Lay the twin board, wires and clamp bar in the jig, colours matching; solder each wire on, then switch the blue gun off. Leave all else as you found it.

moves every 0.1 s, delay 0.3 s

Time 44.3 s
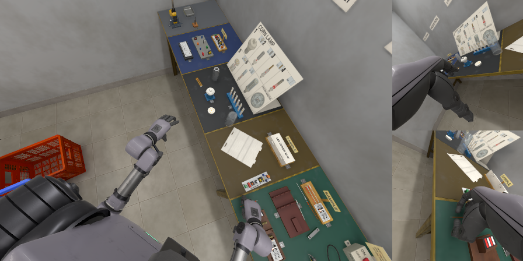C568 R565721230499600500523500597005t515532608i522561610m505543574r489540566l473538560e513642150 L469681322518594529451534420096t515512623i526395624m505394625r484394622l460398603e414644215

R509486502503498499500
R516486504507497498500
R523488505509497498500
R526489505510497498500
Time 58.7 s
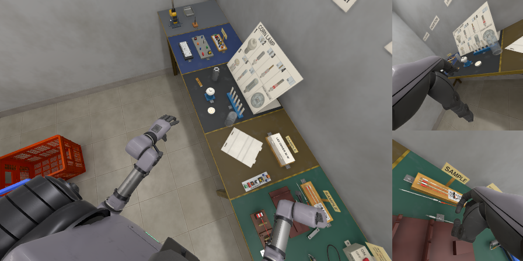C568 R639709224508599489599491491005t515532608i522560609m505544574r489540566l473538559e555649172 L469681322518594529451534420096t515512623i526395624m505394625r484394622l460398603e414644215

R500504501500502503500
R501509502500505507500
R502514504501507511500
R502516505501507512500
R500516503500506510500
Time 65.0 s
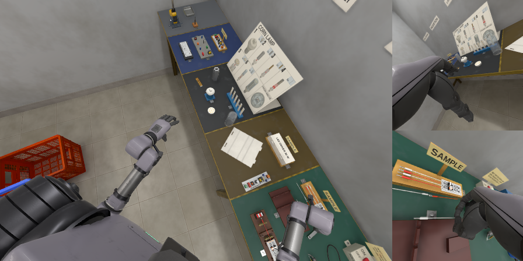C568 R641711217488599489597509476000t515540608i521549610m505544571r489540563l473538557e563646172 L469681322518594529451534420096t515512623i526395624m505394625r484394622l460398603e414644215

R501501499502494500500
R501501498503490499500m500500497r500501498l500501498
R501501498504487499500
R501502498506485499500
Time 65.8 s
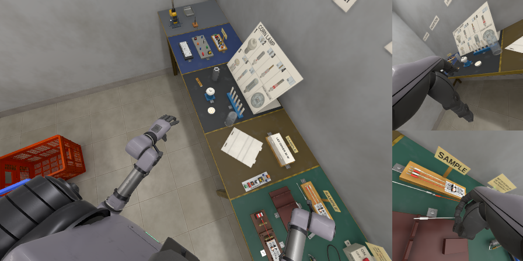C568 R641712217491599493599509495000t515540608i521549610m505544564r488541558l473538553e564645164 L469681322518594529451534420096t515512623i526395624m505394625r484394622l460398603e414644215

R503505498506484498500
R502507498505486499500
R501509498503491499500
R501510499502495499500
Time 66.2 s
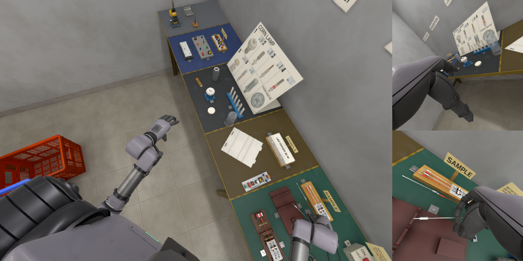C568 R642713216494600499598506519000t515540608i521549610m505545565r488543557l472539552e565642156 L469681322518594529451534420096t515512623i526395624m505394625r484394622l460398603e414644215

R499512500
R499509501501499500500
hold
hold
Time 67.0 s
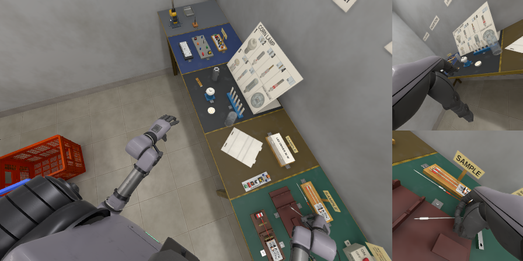C568 R643719216495600504594503534000t515540608i521549610m505545565r488543557l472539552e565641154 L469681322518594529451534420096t515512623i526395624m505394625r484394622l460398603e414644215

Ri500501500
Rt500499500
Rt500499500i500502500
Rt500498500i500502500
Rt500494500i500505500
Rt500489502i501510500m500499504r500498504l500499504
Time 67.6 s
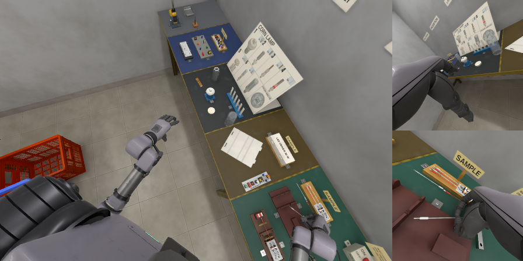C568 R643719216495600504594503534000t515539608i521550610m505545565r488543557l472539552e565641154 L469681322518594529451534420096t515512623i526395624m505394625r484394622l460398603e414644215

Rt500490501m500500506r500499505
Rm500500506r500499505l500499505
Rt500496500m500500505r500499505l500499504
Rm500499504r500499504
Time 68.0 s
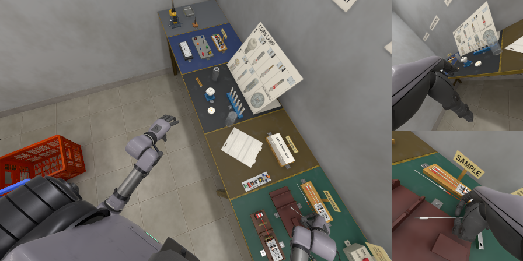C568 R643719216495600504594503534001t515534608i522555610m505544566r488542558l473539553e565641154 L469681322518594529451534420096t515512623i526395624m505394625r484394622l460398603e414644215

Rl500500502
hold
R500497500r500500501
R500492500t500501500
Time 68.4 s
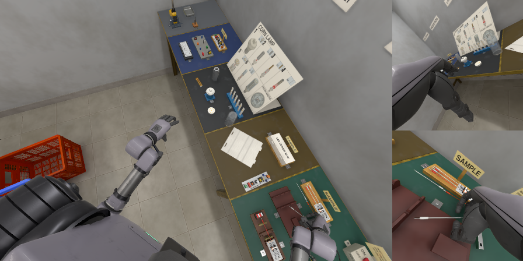C568 R643719216495600504594503534010t515528608i522561610m505544573r489540565l473537558e565641154 L469681322518594529451534420096t515512623i526395624m505394625r484394622l460398603e414644215

R499486501500500498500t500502500
R495483503501499495500t500503500
R490484505501497490500t500504500
R485486505502496486500
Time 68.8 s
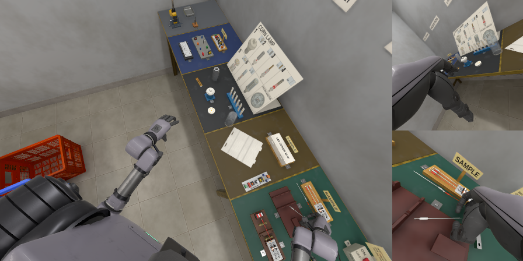C568 R643717216496600504594503534010t515528609i522561610m505543574r489540566l473538559e565641153 L469681322518594529451534420096t515512623i526395624m505394625r484394622l460398603e414644215

R485489506503496486500
R488492505502497489500
R493495504501498493500
R497498502501499497500
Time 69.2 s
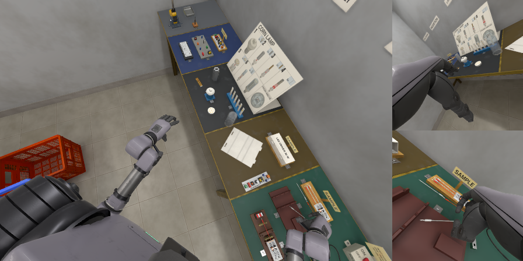C568 R639710218511599506592487538006t515531609i522561610m505543574r489540566l473538559e560641148 L469681322518594529451534420096t515512623i526395624m505394625r484394622l460398603e414644215

hold
hold
hold
hold
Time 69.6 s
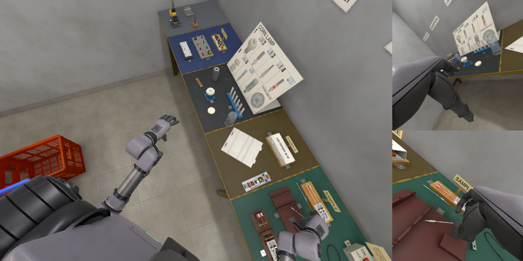C568 R637709219519598508589479540005t515532609i522561610m505543574r489540566l473538559e555641146 L469681322518594529451534420096t515512623i526395624m505394625r484394622l460398603e414644215

R500503502499500502500
R499506504498500505500
R498510506497500509500
R497513507496500512500
R497513507497500511500
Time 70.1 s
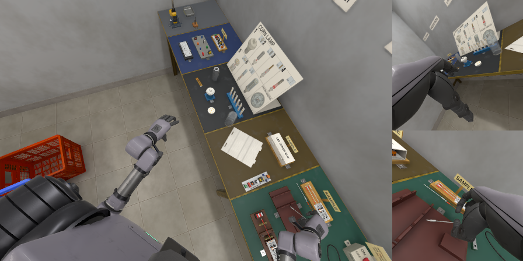C568 R637710219517598508590481540005t515532609i522561610m505543574r489540566l473538559e555641147 L469681322518594529451534420096t515512623i526395624m505394625r484394622l460398603e414644215

R498512506497500509500
R498511503498500506500
R499510502499500503500
R499509501
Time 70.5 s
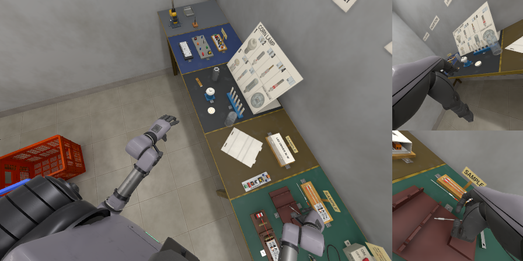C568 R635715222503600503591496540005t515532609i522561610m505543574r489540566l473538559e557643153 L469681322518594529451534420096t515512623i526395624m505394625r484394622l460398603e414644215

R500508501
R500505500
hold
Ri500499500
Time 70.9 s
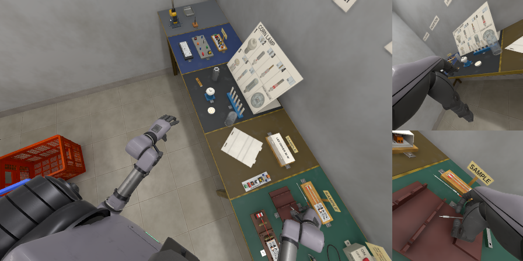C568 R634719223498600502591501540005t516532609i522561610m505543574r489540566l473538559e558645157 L469681322518594529451534420096t515512623i526395624m505394625r484394622l460398603e414644215

Rt500503498i499496498m500500498r500500498l500500498
Rt501505498i500495498m500500497r500500497
R500502499m500500497l500500497
R500500500t500501500i500499500m500500497r500500497
R500497500t499499501i500500501m500500497r500500497l500500498
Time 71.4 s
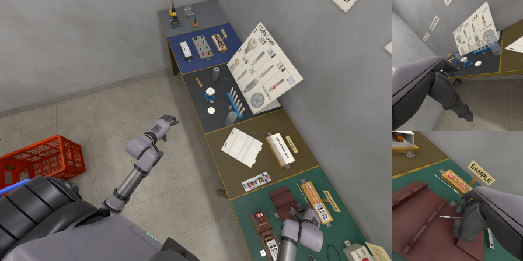C568 R634719223498600502591501540002t516533607i522558608m505543573r489540565l473538558e558645157 L469681322518594529451534420096t515512623i526395624m505394625r484394622l460398603e414644215

R500493500t499499501m500500497l500501498
R501489500t500500501r500501498
R500486500t500500501i500501501m500500506r500500505l500499504
R500484500t500504501i500497501
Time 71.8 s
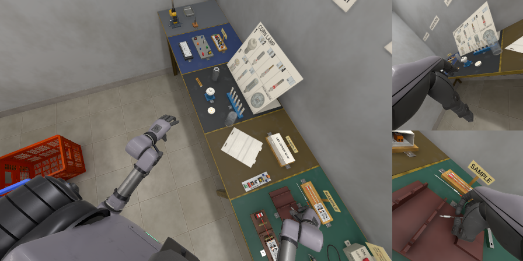C568 R634719223498600502592501540000t516535607i522556608m505543569r489540561l473538556e558645157 L469681322518594529451534420096t515512623i526395624m505394625r484394622l460398603e414644215

R500484500t500505501
R501490500i500496500
R500496500t500504500i500496500
Rt500500499i500499500
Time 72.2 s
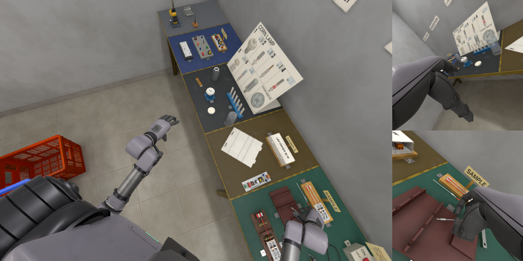C568 R634713223499600502592501540000t516537608i522555609m505543574r489540565l473537559e559643154 L469681322518594529451534420096t515512623i526395624m505394625r484394622l460398603e414644215

Rt500503498i500497498m500500498r500500499l500501499
Rt501505497i500496497m500500497r500500497l500500498
Ri500496498m500500497l500500497
Rt500502500i500498500m500500497r500500497
Rm500500497r500500497l500500498
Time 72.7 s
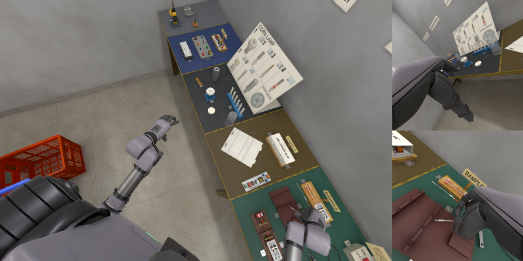C568 R634711222498600502591501540000t516540608i521552609m505543574r489540566l473537559e559643153 L469681322518594529451534420096t515512623i526395624m505394625r484394622l460398603e414644215

Rm500500497l500501499
Rr500501498l500501499
hold
Rr500501500
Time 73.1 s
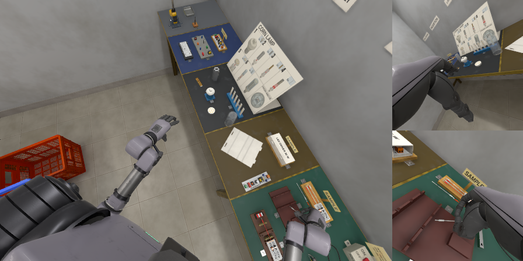C568 R634711223498600502591501540000t515541608i521551609m505544570r489540562l473537556e559643153 L469681322518594529451534420096t515512623i526395624m505394625r484394622l460398603e414644215

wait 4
R499500500
hold
hold
hold
R500504501500503500500
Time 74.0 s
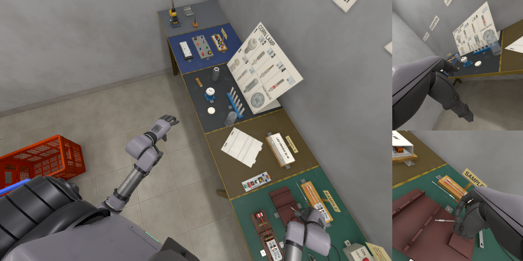C568 R634711223498600502591501540000t515541608i521551610m505544568r488542560l473538555e559643153 L469681322518594529451534420096t515512623i526395624m505394625r484394622l460398603e414644215

R500508501500505500500t500498499i500502499m500500502r500499502l500500502
R499511501500506500500t500494500i500507500m500500505r500499504l500499504
R500512500500506500500t500492500i501509500m500500506r500499505l500499504
R500512500499505501500
R500510500
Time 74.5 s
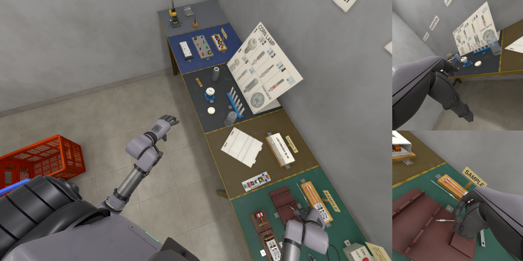C568 R634713223498600502593501537000t515540608i521552609m505543569r488541561l473538555e558644154 L469681322518594529451534420096t515512623i526395624m505394625r484394622l460398603e414644215

R500509500500501500500
R500508499
R500505500
R500502500
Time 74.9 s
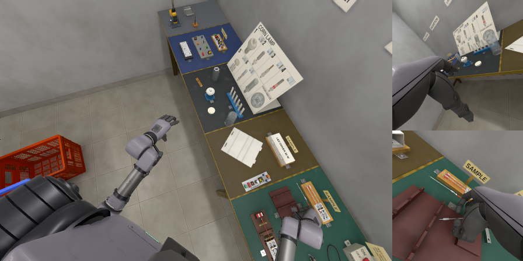C568 R634717223498600501595502531004t515533608i522560609m505543574r489540566l473537559e557645158 L469681322518594529451534420096t515512623i526395624m505394625r484394622l460398603e414644215

hold
Ri500501501
Rt500502501i500499501
Rt500506501i499496501
Rt500505501
Ri499495500
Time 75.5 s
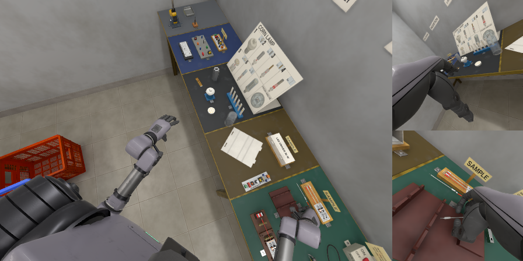C568 R634719223498600502595501531004t515533608i522560609m505543574r489540566l473537559e557646159 L469681322518594529451534420096t515512623i526395624m505394625r484394622l460398603e414644215

Rt500502500i499495500
Rt500502500i499495500
Rt500503500i500496500
Rt500503500
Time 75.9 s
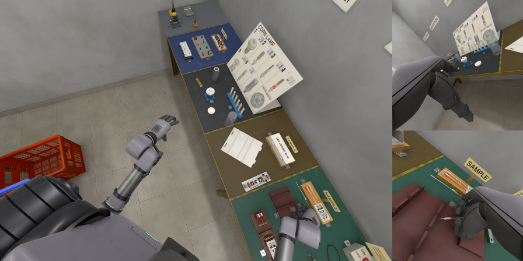C568 R634719223498600502595501531000t515538608i522555609m505543574r489540566l473537559e557646159 L469681322518594529451534420096t515512623i526395624m505394625r484394622l460398603e414644215

Rt500503500
Rt500499500
Rt501501499i500497498m500500498r500500499l500500499
Rt501502499i500496498m500500497r500500497l500500497
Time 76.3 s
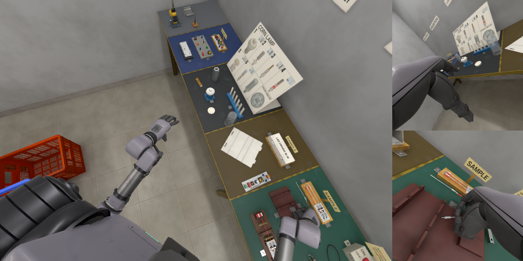C568 R634719223498600502595501531000t515540608i521551609m505543574r489540566l473537559e557646159 L469681322518594529451534420096t515512623i526395624m505394625r484394622l460398603e414644215

Rt501503499m500500497
Rm500500497r500500497
Rm500500497r500500497l500500498
R499500499m500500497l500500498
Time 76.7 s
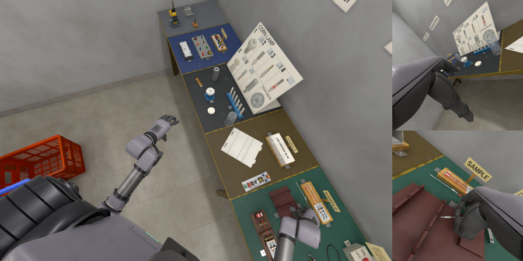C568 R634719223498600502595501531000t515540608i521550609m505544572r489540564l473537557e557646159 L469681322518594529451534420096t515512623i526395624m505394625r484394622l460398603e414644215

R499498499m500500497r500500497l500500498
R499496500
R500494500m500500497r500501498l500501498
R500490500
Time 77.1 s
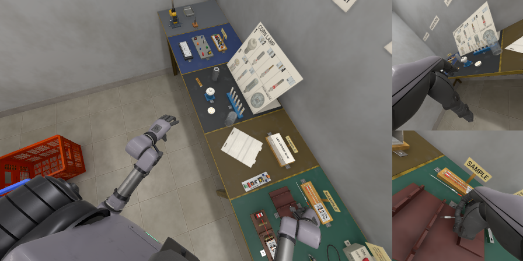C568 R634719223498600502595501531000t515540608i521550609m505544568r489540560l473537555e557646159 L469681322518594529451534420096t515512623i526395624m505394625r484394622l460398603e414644215

R500486500
R500485500m500501499r500501499l500501499
R500485500
R500491500
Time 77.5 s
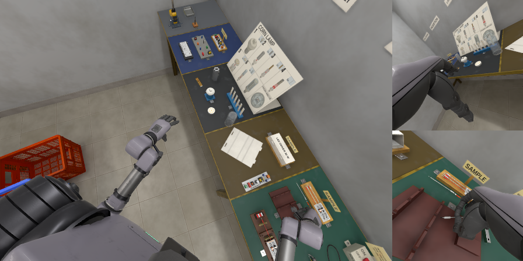C568 R634716223498600502595501531000t515540608i521550609m505544565r488541558l473538553e557645158 L469681322518594529451534420096t515512623i526395624m505394625r484394622l460398603e414644215

hold
hold
R497495499500501499500
R492489497501503498500
